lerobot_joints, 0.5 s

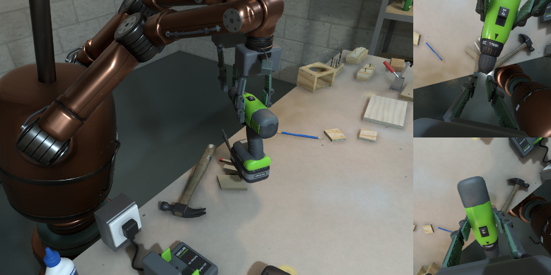R joints 145 1 113 77 60 108 27, 667 -246 269, -1 5 -100, -97 -26 0, 56. L joints 145 21 -94 50 136 -102 -15, 628 -104 285, 0 0 -100, -97 -26 0, 24. Torso joints 222. Camera 484 -984 722, 6 81 -58, 100 -10 -2
{"right_j1.pos": 144.9, "right_j2.pos": 0.8, "right_j3.pos": 113.1, "right_j4.pos": 77.2, "right_j5.pos": 60.3, "right_j6.pos": 107.8, "right_j7.pos": 27.3, "right_grip.pos": 40, "left_j1.pos": 144.9, "left_j2.pos": 21.2, "left_j3.pos": -94.2, "left_j4.pos": 50.1, "left_j5.pos": 135.9, "left_j6.pos": -101.6, "left_j7.pos": -15.4, "left_grip.pos": 18, "t1.pos": 221.6}

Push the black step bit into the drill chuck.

{"right_j1.pos": 145.2, "right_j2.pos": 1.1, "right_j3.pos": 112.9, "right_j4.pos": 76.8, "right_j5.pos": 60.2, "right_j6.pos": 108.2, "right_j7.pos": 27.5, "right_grip.pos": 34, "left_j1.pos": 145.2, "left_j2.pos": 24.4, "left_j3.pos": -94.5, "left_j4.pos": 55.4, "left_j5.pos": 136.3, "left_j6.pos": -100.0, "left_j7.pos": -14.1, "left_grip.pos": 18, "t1.pos": 222.1}
